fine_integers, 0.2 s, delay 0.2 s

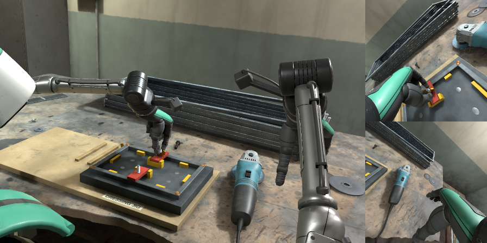R 609 -347 204, 0 2 -100, 100 5 0, 96, tips 15 -12 123, 21 106 124, 4 106 125, -13 107 122, -28 104 102. L 692 37 86, -1 0 -100, -99 -15 1, 6, tips 14 -32 125, 15 -62 126, 7 -44 74, -9 -40 66, -21 -39 59. Base. Camera 6 -509 500, 77 53 -35, 59 -80 7
60860,-34667,20381,-21628,-22627,-160,9600,1496,-1205,12306,2111,10566,12424,395,10633,12532,-1255,10670,12162,-2814,10438,10222,69217,3727,8628,23753,-20464,-34,624,1430,-3196,12477,1527,-6242,12573,660,-4399,7387,-946,-4002,6574,-2143,-3927,5928,0,0,0

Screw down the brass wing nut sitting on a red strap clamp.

60895,-34632,20326,-21627,-22627,-140,9600,1492,-1200,12307,2112,10562,12425,393,10631,12533,-1256,10666,12164,-2814,10435,10224,69278,3734,8549,19908,-24243,21,610,1451,-3191,12475,1535,-6169,12573,658,-4391,7387,-950,-4015,6551,-2115,-3937,5890,11,-1,0
